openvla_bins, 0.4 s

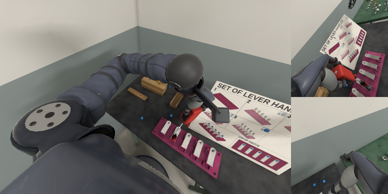R 828 173 284, -25 -5 97, 97 -4 24, 96, tips 15 -12 123, 21 106 124, 4 106 125, -13 107 122, -28 104 102. L 183 51 373, -1 62 78, -94 26 -22, 36, tips 14 -21 124, 25 -71 126, 7 -72 125, -10 -43 56, -22 -42 51. Base. Head 35 52. Camera 1458, 0 -61 -79

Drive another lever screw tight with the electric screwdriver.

128 128 128 128 128 128 255 128 128 128 128 128 128 128 128 128 128 128 128 128 128 128 148 137 117 127 175 189 55 129 128 129 128 128 128 128 128 128 128 128 128 128 128 128 128 128 128 128 128
